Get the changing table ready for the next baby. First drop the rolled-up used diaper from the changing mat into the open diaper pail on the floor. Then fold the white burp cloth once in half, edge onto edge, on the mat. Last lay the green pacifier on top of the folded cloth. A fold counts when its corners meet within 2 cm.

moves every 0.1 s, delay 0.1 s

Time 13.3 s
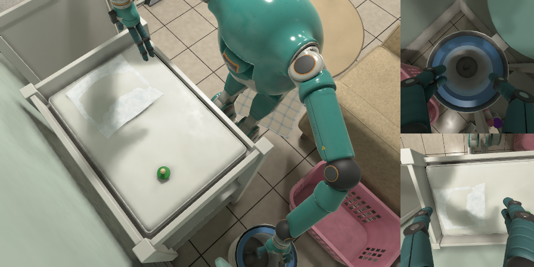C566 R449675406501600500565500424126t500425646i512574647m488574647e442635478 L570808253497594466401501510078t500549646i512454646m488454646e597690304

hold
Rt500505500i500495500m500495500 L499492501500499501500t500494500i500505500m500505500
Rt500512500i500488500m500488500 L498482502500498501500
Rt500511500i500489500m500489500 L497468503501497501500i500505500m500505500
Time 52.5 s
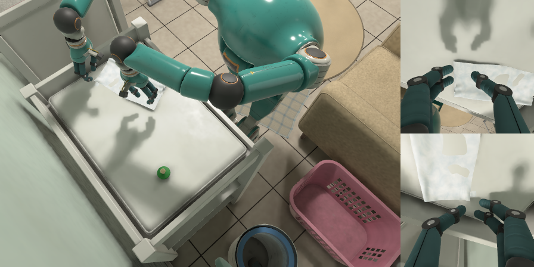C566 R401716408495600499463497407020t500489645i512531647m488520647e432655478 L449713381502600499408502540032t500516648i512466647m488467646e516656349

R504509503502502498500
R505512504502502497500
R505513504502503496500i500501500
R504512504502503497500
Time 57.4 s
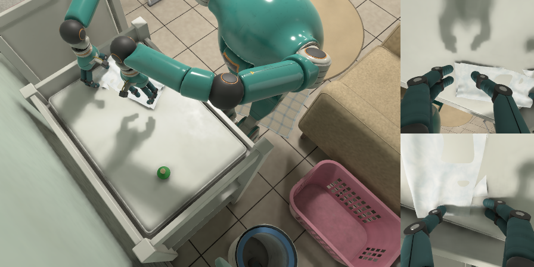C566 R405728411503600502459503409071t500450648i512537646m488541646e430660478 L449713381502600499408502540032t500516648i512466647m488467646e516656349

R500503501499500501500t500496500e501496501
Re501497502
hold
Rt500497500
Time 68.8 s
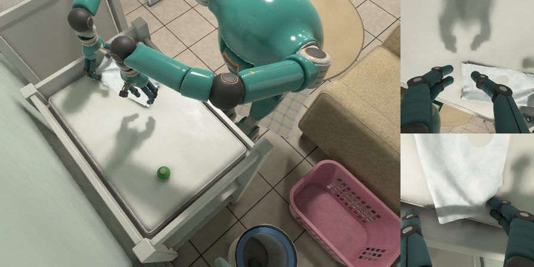C566 R407728421499600499452499412126t500406635i512547647m488551647e432659491 L449713381502600499408502540032t500516648i512466647m488467646e516656349

R500493500i500499500
R500489500
R500483500
R500480500
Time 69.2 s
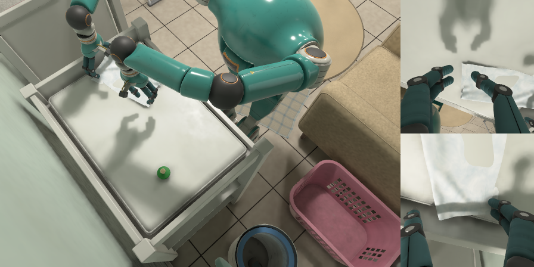C566 R407724421500600500452500412126t500407636i512546647m488552647e433657490 L449713381502600499408502540032t500516648i512466647m488467646e516656349

R500482500
R500488500
R500494500
hold
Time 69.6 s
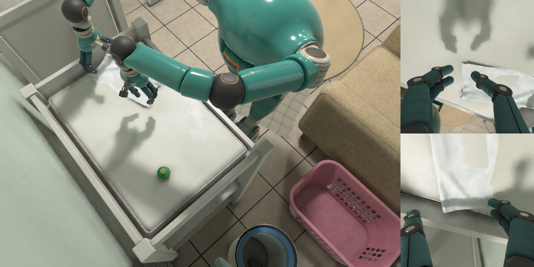C566 R407718421500600500452500412125t500407636i512546647m488552647e433655491 L449713381502600499408502540032t500516648i512466647m488467646e516656349

hold
R498492502t500515508i500502500m500496500 L502500493t500509497i500509499m500509500
R497482504t500530510 L505500484t500518497i500501499m500501500
R494472510 L509499473t500521498i500491499m500491500
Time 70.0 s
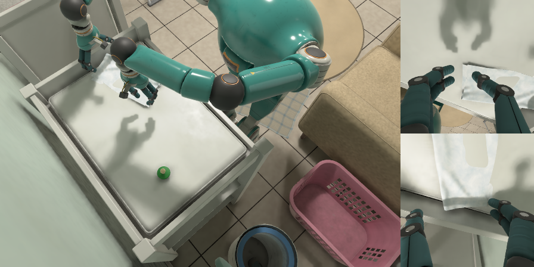C566 R406715421500600500452500412116t500415641i512547647m488550647e433655491 L450713379502600499408502540033t500520647i512470647m488470647e516656348

R492465517t500517502 L512499465t500518499i500488500m500488500
R489463526t500512500e508491515 L514499459
R487464533t500512500e509491517 L515498454
R486467534t500508500 L515498452
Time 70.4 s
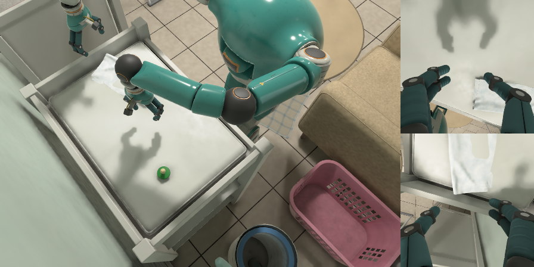C566 R402700430500600500452500412090t500441646i512548647m488549647e436652495 L455713363501600499408502540063t500540645i512460647m488460647e523656338

R488471530t500503500i500497500m500496500 L515498453t500501500
R491478522t500502500i500501500m500499500 L515499453501500501500
R494486515t500503500i500498500m500498500 L516498452
R497493507t500509500i500495500m500495500 L516498452
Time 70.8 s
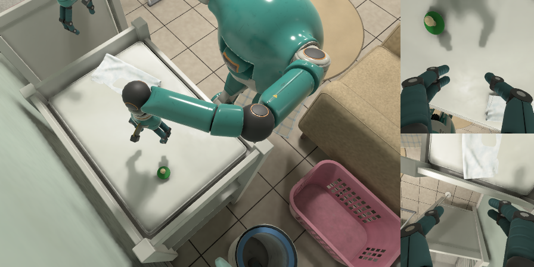C566 R397689442500600500452500412083t500447646i512547647m488547647e438650501 L462712342500600500408500540065t500542645i512459647m488459647e533657327

R499498502500500500500t500503500i500501500m500501500 L515498454
L514499457
L512499464
Rm500502500 L508499473e510499495
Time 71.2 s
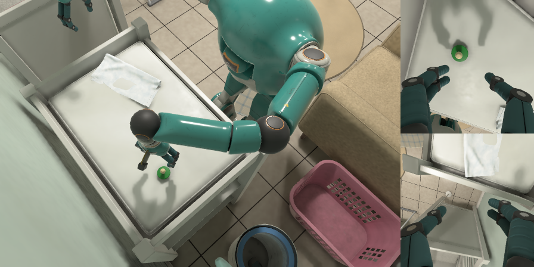C566 R397688443500600500452500412078t500452646i512547647m488547647e439650501 L468711323500600501408500540065t500542645i512459647m488459647e542658320

L505499482e507497498
R500501500 L503499491
hold
hold
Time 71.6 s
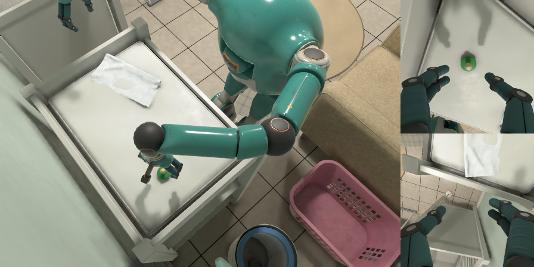C566 R397688443500600500452500412080t500451646i512548647m488548647e439650501 L470711316501600500408500540065t500542645i512459647m488459646e545658318

hold
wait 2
L499508500t500497500i500502500m500502500
L498517500t500494500i500505500m500505500
L498522500t500498500i500502500m500502500
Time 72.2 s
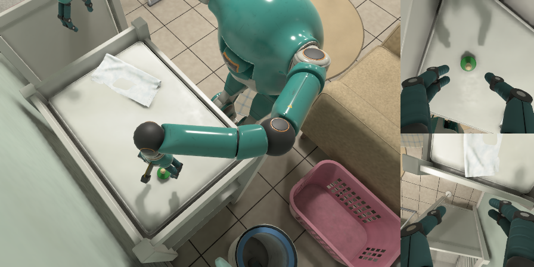C566 R397688443500600500452500412080t500451646i512548647m488548647e439650501 L470712316500600500408500540065t500541645i512459647m488460647e545658318

L498523500t500501500
L499522500i500499500m500499500
L500522500
L500519499
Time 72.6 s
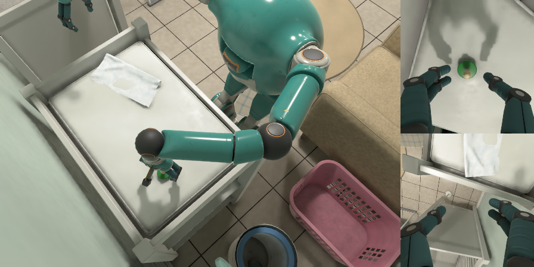C566 R397688443500600500452500412080t500451646i512548647m488548647e439650501 L469722316501600500408501540060t500539645i512462647m488462647e544663317

L500516499
L500509500
hold
hold
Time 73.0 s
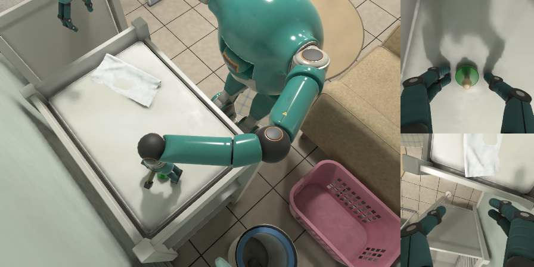C566 R397688443500600500452500412080t500451646i512548647m488548647e439650501 L469728316500600500408500540061t500540645i512461646m488461646e544666316

L500501500t500496500i500504500m500504500
L500500500t500495500i500505500m500505500
Lt500495500
Lt500495500i500505500m500505500
Lt500495500i500505500m500505500
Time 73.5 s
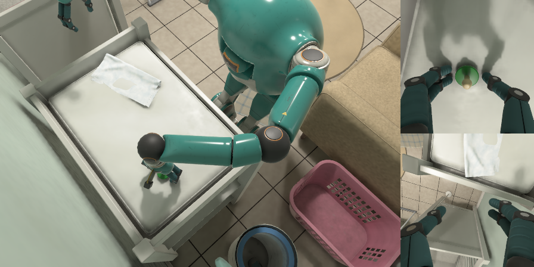C566 R397688443500600500452500412080t500451646i512548647m488548647e439650501 L469728316501600500408501540054t500536645i512464646m488465646e544666316

Lt500495500i500505500m500505500
L500500500t500495500i500505500m500505500
Lt500495500i500505500m500505500
Lt500495500i500505500m500505500
